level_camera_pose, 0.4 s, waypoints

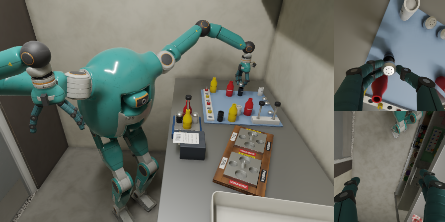R -350 422 588, 0 100 -1, 98 0 21, 126, tips 0 -75 146, 12 74 147, -12 74 147. L 485 612 1329, 1 100 0, 32 0 -95, 23, tips 0 21 145, 12 -19 146, -12 -19 147. Base. Camera 707, 0 53 85, 100 0 0
R413606397500600499598500521126t500500500i500500500m500500500 L621653582501600500532500405023t500500500i500500500m500500500 B500500500

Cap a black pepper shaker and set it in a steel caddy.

R413605397 L622654583501600500532500405009t500486495i500509497m500510497
